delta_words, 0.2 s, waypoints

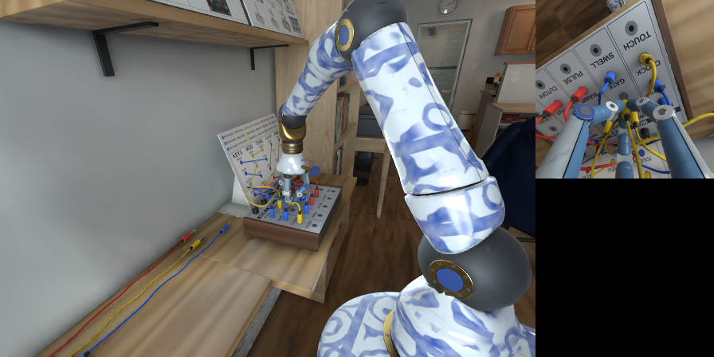R 59 362 697, -1 100 1, -99 -1 -11, 6, tips 0 -9 145, 10 6 146, -11 6 146. Base. Camera 459, -2 39 92, 100 4 0

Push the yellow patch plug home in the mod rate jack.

R right 1 down 10 tipaway 0 open 31t500528480i463479464m538478464 B500500500
